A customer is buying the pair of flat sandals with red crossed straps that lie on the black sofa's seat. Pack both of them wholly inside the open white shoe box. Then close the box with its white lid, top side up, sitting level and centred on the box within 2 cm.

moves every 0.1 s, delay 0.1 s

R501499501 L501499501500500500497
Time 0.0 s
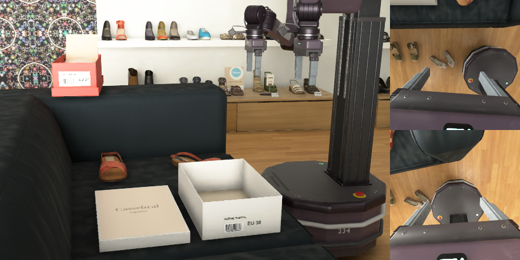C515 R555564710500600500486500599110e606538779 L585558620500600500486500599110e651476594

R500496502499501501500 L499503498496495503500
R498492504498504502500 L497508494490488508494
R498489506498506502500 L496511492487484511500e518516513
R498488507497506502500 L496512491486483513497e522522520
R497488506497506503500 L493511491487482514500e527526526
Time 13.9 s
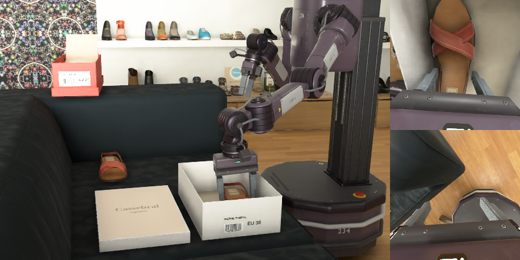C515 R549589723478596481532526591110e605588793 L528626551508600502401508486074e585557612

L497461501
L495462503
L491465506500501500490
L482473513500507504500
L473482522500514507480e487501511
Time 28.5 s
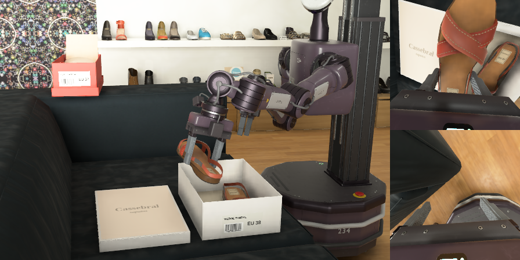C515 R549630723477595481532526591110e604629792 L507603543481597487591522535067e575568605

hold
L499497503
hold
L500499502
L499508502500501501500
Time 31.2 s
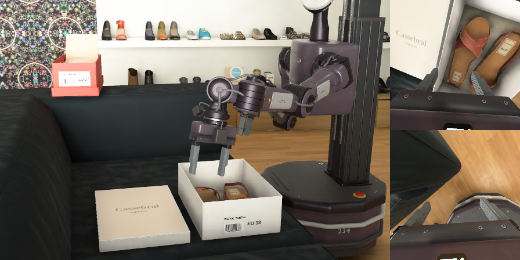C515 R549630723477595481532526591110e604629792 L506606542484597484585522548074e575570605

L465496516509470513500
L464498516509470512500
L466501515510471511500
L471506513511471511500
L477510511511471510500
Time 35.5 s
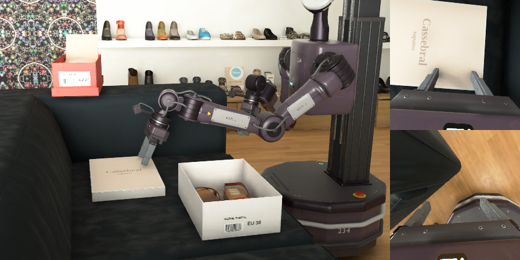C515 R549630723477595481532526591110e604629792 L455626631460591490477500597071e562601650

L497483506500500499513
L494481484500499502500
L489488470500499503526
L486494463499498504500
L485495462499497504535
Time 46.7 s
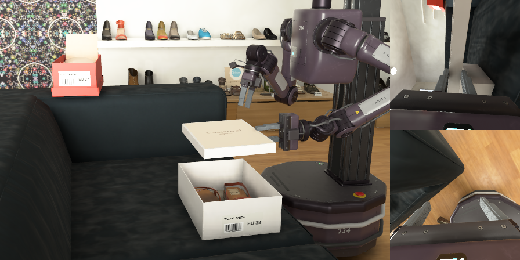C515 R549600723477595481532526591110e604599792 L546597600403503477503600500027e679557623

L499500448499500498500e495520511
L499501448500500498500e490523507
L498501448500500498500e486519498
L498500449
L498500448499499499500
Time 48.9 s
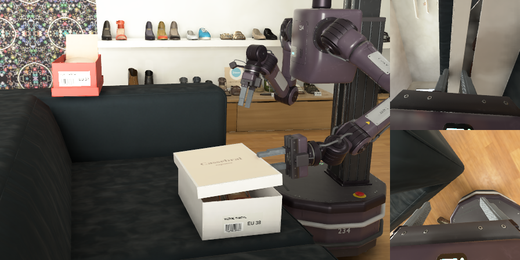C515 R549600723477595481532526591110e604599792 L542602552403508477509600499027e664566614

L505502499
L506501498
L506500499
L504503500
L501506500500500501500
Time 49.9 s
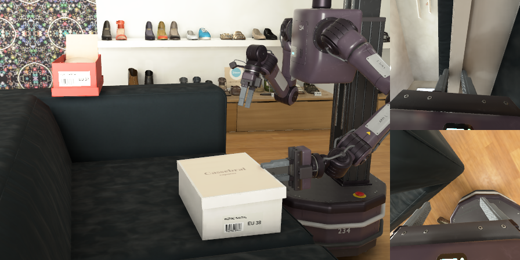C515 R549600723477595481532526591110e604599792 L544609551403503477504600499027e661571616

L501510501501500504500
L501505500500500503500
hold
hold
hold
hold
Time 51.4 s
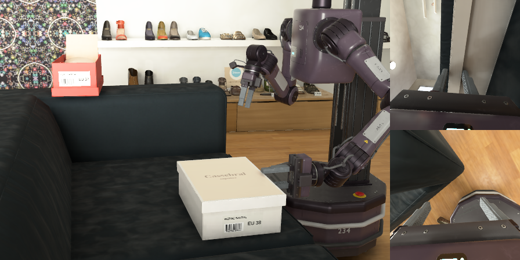C515 R549600723477595481532526591110e604599792 L544612551403500477500600500044e659574618

L505499501
L511499503
L517493505
L522482507
L525475507
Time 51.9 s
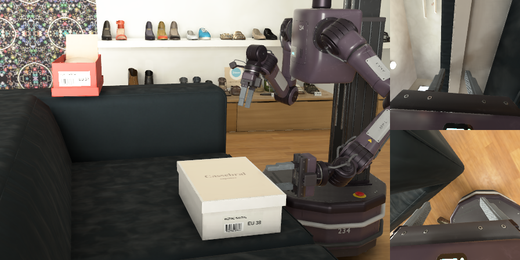C515 R549600723478596481532526591110e604599792 L548611552403500477500600500044e663572619

L525474507
L518480506
L508490503
hold
hold
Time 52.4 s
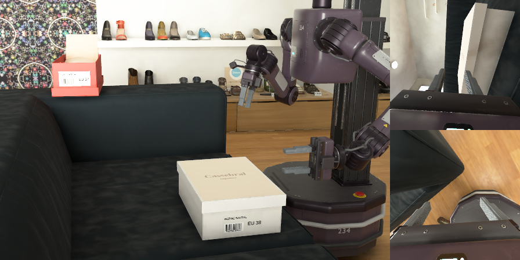C515 R549600723477595481532526591110e604599792 L559601554403500477500600500044e673565623

hold
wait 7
L501498501
hold
hold
hold
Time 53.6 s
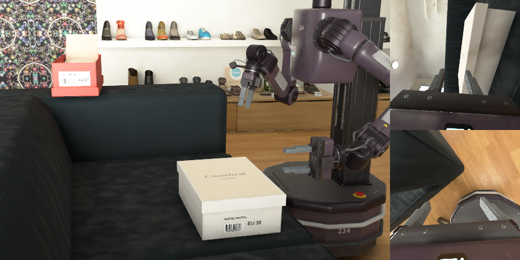C515 R549600723477595481532526591110e604599792 L559601554403500477500600500044e673565623

hold
hold
hold
hold
hold
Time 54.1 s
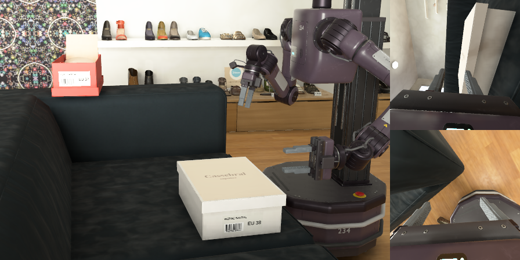C515 R549600723477595481532526591110e604599792 L559601554403500477500600500044e673565623

done
